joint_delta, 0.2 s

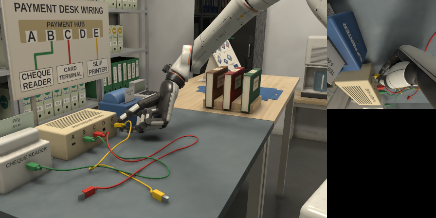R joints 9 38 91 36 65 63, 755 112 921, 46 87 -18, -23 -8 -97, 0, tips 22 65 176, 21 92 178, 10 64 89, -14 61 79, -31 59 72. Torso joints 490. Base. Camera 21 728 1223, 65 -71 -27, -74 -68 0

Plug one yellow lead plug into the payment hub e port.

R499511489505504497500t505532485i506466487m500500500r500500500l501500500 B500500500
